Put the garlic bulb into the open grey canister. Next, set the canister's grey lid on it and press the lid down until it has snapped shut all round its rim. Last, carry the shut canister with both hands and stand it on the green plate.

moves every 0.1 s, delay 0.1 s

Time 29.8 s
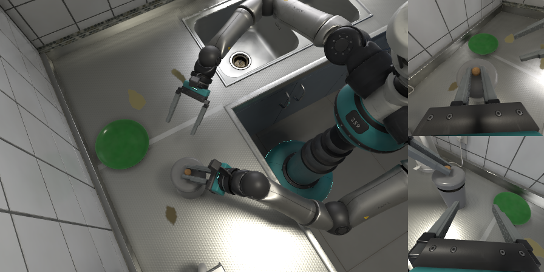C569 R481720338461557428412500548080e550679430 L486716302425559529536500593020e590709266

L501505501
L500505500
L500506500
L500506500
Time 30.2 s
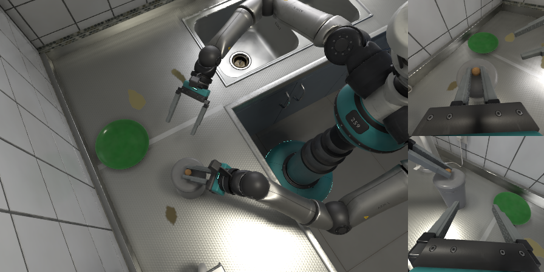C569 R481720338461557428412500548080e550679430 L486719302425559529536500593020e591710267

L500505500
L500505500
L500505500
L500505500
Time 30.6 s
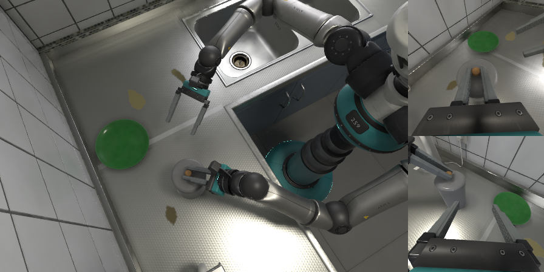C569 R481720338461557428412500548080e550679430 L486721302425559529536500593020e591711267

L500505500
L500505500
L500505500
L500507500
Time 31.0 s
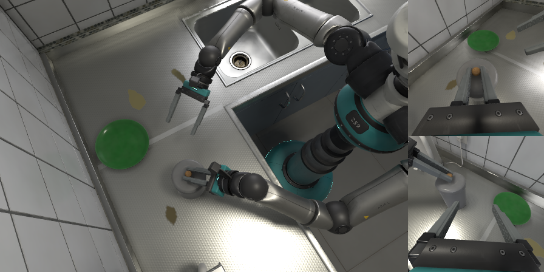C569 R481720338461557428412500548080e550679430 L486723302424559529536500593020e592712267

L500509500
L500510500
L500513500
L499501500500500500500
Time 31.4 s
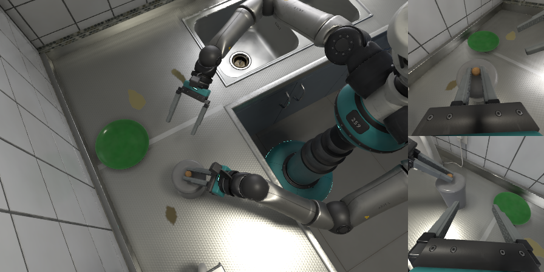C569 R481720338460557428412500548080e550679430 L486723302423557530536500593020e593712267

L500501500500500498500
hold
hold
hold
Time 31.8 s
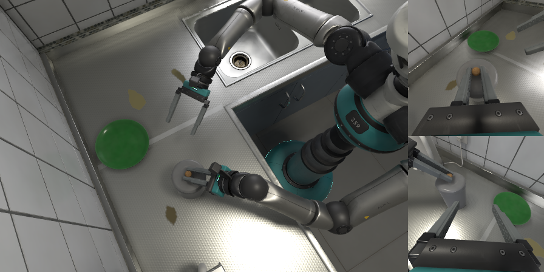C569 R481720338461557428412500548080e550679430 L486723302424558530536500593020e593712267

hold
L500501500500500500519
L500501500499500499500
hold
hold
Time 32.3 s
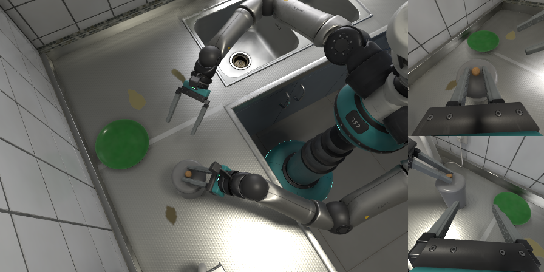C569 R481720338461557428412500548080e550679430 L486723302424558529536500593034e592712267

hold
R495503500500502500500 L503497499
R487507500500505500500 L508491497500501500540
R474513501500509500500 L515487489501504500540
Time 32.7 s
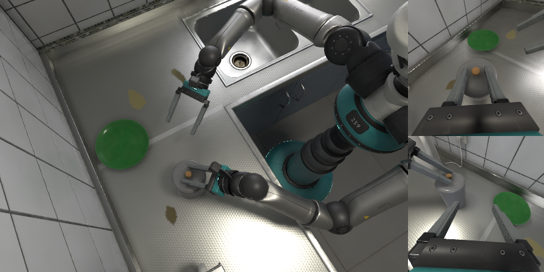C569 R480721338460557429413500549080e550680429 L486723302425559529536500593039e592712267

R462520501500513500500 L523489479501509501540
R454525502500517500500 L527496471501513501500
R451528503500519501500 L528505469501517501500
R450530505500519501500 L522516475501517502500
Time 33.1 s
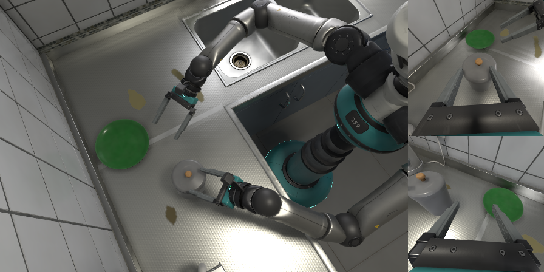C569 R465729338448557437423500564080e545688422 L495719294428558538547500588067e599712257

R450532506500519500500 L514528483501515502500
R452532508500519500500 L507536493501512501500
R455531508499518500500 L501539499501509500500
R464526507499515500500 L499535503500506500500
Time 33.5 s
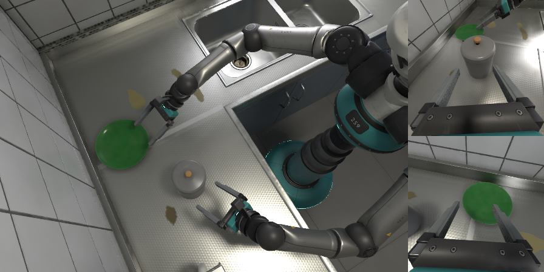C569 R444742340433557453442500582080e540698406 L502730286437556554565500576080e606713253

R474519504500510500500 L498527503500504500500
R485510503500506501500 L499516503500503501500
R494504502500503501500 L500507501
hold
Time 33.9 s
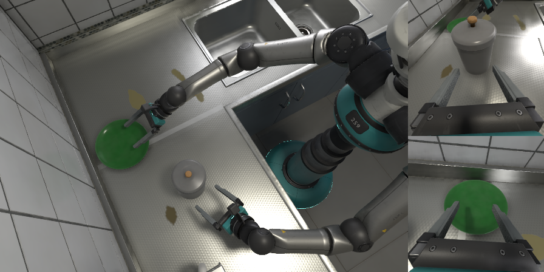C569 R433750342426557463456500590080e536702393 L501741287441555559570500571080e605715256

hold
R499501500
R499508500
R498514500
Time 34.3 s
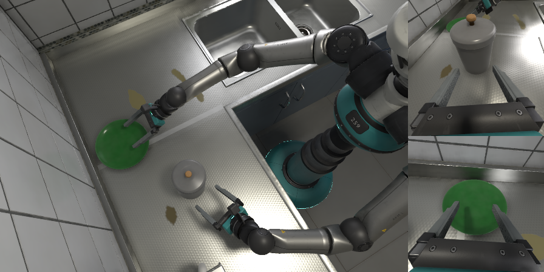C569 R432750342426556464456500590080e536702392 L502742287441555559570500571080e605715256

R498519500
R498519501
R499516501
R501510501
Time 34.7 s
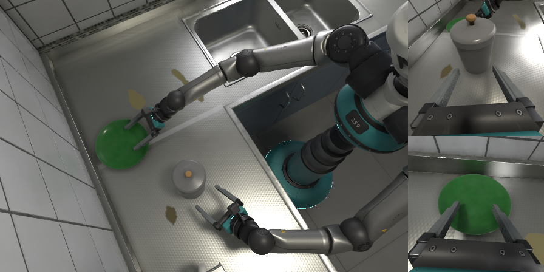C569 R432757342426556464456500590080e536704388 L502742287441555558570500571080e605715256

R508506501501500498500
R517505503502500497500
R527505507502500495500
R535504509502499494500
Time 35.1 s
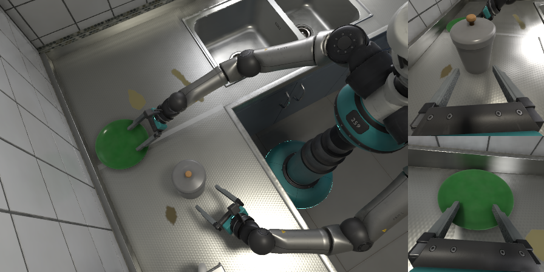C569 R435760343426557464456499590080e537705390 L502741287440555559570500571080e605715256

R539504509503499494500
R540504508503499494500
R540503508503499493500
R540503509503499493500e512491529
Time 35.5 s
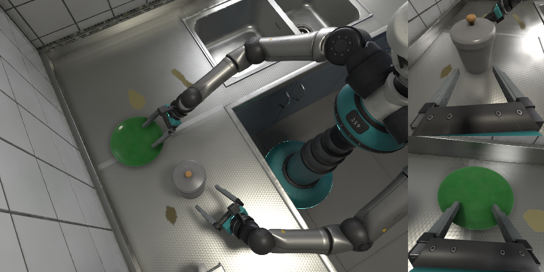C569 R450760346431564465455500589080e544707405 L502742287441555559570500571080e605715256

R539503508503499494500
R539503507503499494500
R539503507503498494500
R538503507503498494500
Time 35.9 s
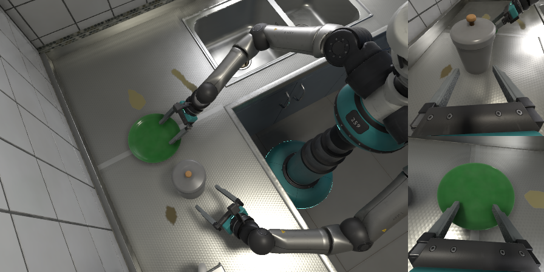C569 R466760349437570467454500589080e549703416 L502741287441555559570500571080e605715256

R532503507503499494500
R524503505
R514503503502500497500
hold
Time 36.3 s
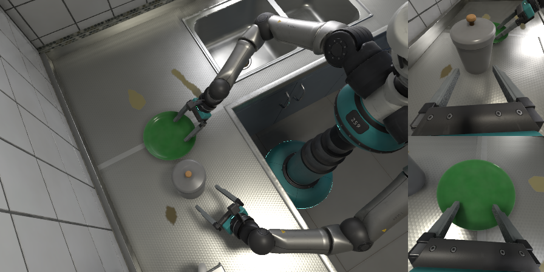C569 R479760352442575469452500588080e553700423 L502742287441555559570500571080e605715256

hold
R501494501
R502484500
R500467498499498501500
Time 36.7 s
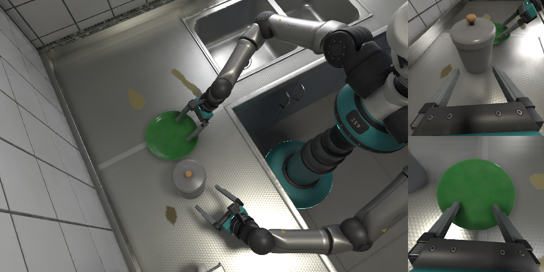C569 R480760352444577469452500588080e553699423 L502742287441555559570500571080e605715256

R501459494499495501500
R502463488499489501500
R503473481498484501500
R503485479497482502500
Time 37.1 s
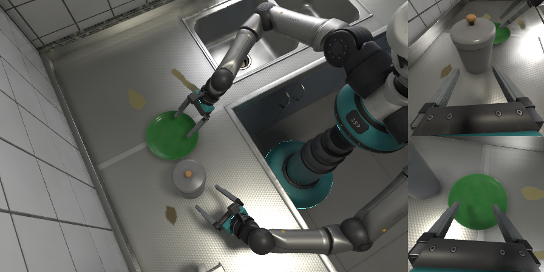C569 R481745349445575464445500584080e551692426 L502742287441555559570500571080e605715256

R504491478496481502500
R505495478496481502500
R506497477496481503500
R508500477495481503500
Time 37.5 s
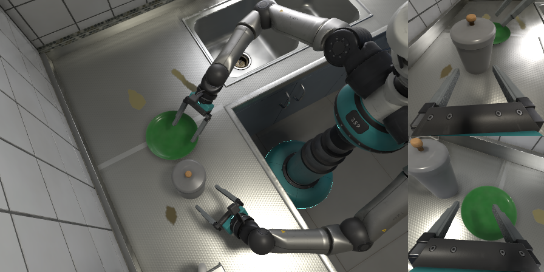C569 R483740340456572446425503566080e550690425 L502742287441555558570500571080e605715256

R508501477495482503500
R509504477495482503500
R510505477495482504500
R511505478494482504500
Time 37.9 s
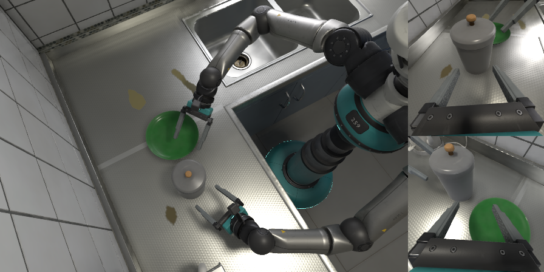C569 R486741330469566431410503543080e548693422 L502742287441555558570500571080e605715256

R511505479494483504500
R509505482495486503500
R507504487497489502500
R504501494
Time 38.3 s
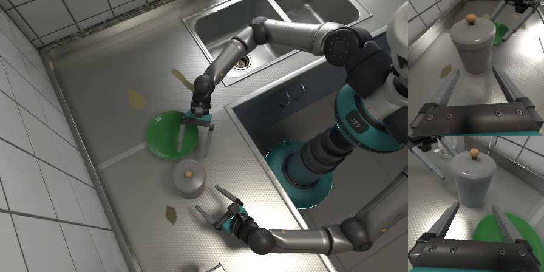C569 R490743321484558420402501520080e547700417 L502742287441555558570500571080e605715256

hold
R500500500500500501500
hold
hold
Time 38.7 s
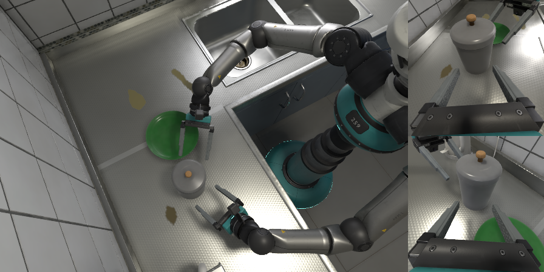C569 R491743320487557419401500515080e547701415 L502742287441555558570500571080e605715256

R499502494 L496502504
R498505488 L491504509
R496506483 L487506513500500499500
R496506482 L487506513
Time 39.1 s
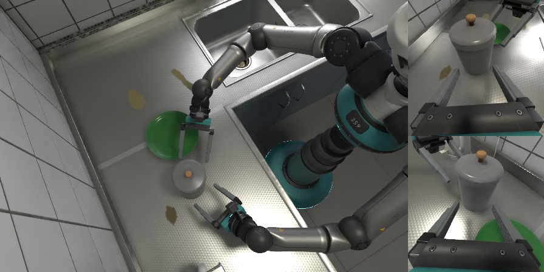C569 R491744317487557419401500515080e546702413 L500742289441555559570500571080e603715257

R497504483500500499500 L488504512
R498502486 L490502510e491500511
R499501489 L492500509
R500501491 L495501508
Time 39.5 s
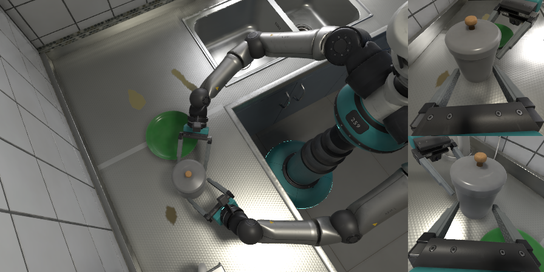C569 R489746310488557419401501515080e544705407 L495744294441556559570500571080e598714262

R502500490 L497501510
R504500489 L498501512
hold
hold
